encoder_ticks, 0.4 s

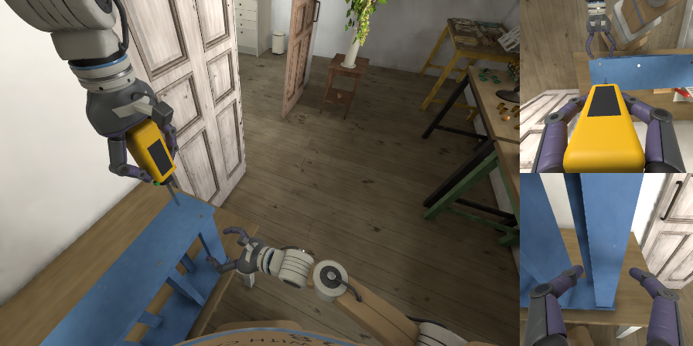R joints 6 6 -46 86 -20 -16 96, 342 103 218, 42 82 -38, 89 -46 0, 69, tips 0 -43 146, 0 43 146. L joints 139 18 -116 105 -68 43 146, 354 167 535, -1 -2 -100, -88 47 0, 34, tips 0 25 145, 0 -26 146. Torso joints 735. Base. Camera 95 -4 802, 66 -2 -75, -4 -100 0
2113,2112,1525,3023,1825,1870,3146,69,0,-43,146,0,43,146,3629,2252,729,3237,1271,2539,3712,34,0,25,145,0,-26,146,735,0,0,2048

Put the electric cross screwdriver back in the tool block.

2074,2255,1587,3225,1733,1797,3263,69,0,-43,146,0,43,146,3685,2332,669,3247,1228,2568,3595,20,0,-12,126,0,26,114,735,0,0,2048
